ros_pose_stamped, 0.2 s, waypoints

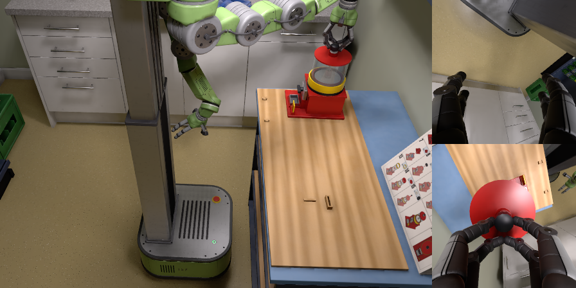R 579 190 1144, -4 -2 -100, -95 32 3, 26, tips 18 -21 147, 18 21 146, -18 6 142, -18 -7 142. L -1 258 611, -44 24 -87, -80 -55 25, 126, tips 18 74 147, 18 -74 147, -18 -74 147, -18 74 147. Base. Camera 176 -1183 1939, -2 71 -70, 100 4 1
right_pose: {position: {x: 0.5794, y: 0.1899, z: 1.1443}, orientation: {x: 0.582, y: -0.813, z: -0.004, w: 0.023}}
right_gripper: {position: 0.0256}
right_thumb: {thumb_x: 0.0181, thumb_y: -0.0206, thumb_z: 0.1471}
right_index: {index_x: 0.0184, index_y: 0.0211, index_z: 0.1464}
right_middle: {middle_x: -0.0184, middle_y: 0.0061, middle_z: 0.1418}
right_ring: {ring_x: -0.0184, ring_y: -0.0067, ring_z: 0.1417}
left_pose: {position: {x: -0.0015, y: 0.2576, z: 0.6114}, orientation: {x: 0.841, y: -0.476, z: -0.258, w: 0.003}}
left_gripper: {position: 0.1261}
left_thumb: {thumb_x: 0.0184, thumb_y: 0.0740, thumb_z: 0.1466}
left_index: {index_x: 0.0184, index_y: -0.0741, index_z: 0.1465}
left_middle: {middle_x: -0.0184, middle_y: -0.0741, middle_z: 0.1465}
left_ring: {ring_x: -0.0184, ring_y: 0.0741, ring_z: 0.1465}
base: {forward: 0.0000, left: 0.0000, turn_left: 0.000}

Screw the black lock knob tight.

right_pose: {position: {x: 0.5919, y: 0.1764, z: 1.1443}, orientation: {x: 0.136, y: -0.990, z: -0.009, w: 0.018}}
right_gripper: {position: 0.0105}
right_thumb: {thumb_x: 0.0184, thumb_y: -0.0053, thumb_z: 0.1417}
right_index: {index_x: 0.0184, index_y: 0.0036, index_z: 0.1401}
right_middle: {middle_x: -0.0184, middle_y: 0.0026, middle_z: 0.1401}
right_ring: {ring_x: -0.0184, ring_y: -0.0021, ring_z: 0.1396}
left_pose: {position: {x: -0.0015, y: 0.2573, z: 0.6115}, orientation: {x: 0.842, y: -0.472, z: -0.260, w: 0.000}}
base: {forward: -0.0001, left: 0.0002, turn_left: 0.000}
